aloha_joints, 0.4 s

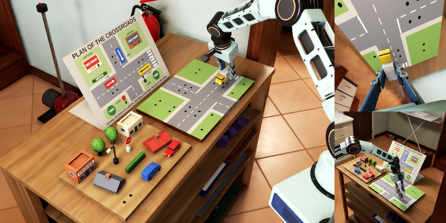R joints 12 54 15 74 -43 49 -83, 685 -129 91, 17 -34 -92, 95 31 6, 29. Torso joints 435. Camera -303 675 985, 66 -35 -66, -48 -88 -2
[0.207, 0.950, 0.259, 1.293, -0.759, 0.851, -1.456, 0.21, 0.435]

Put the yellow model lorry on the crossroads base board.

[0.203, 1.037, 0.252, 1.218, -0.808, 0.865, -1.583, 0.00, 0.435]
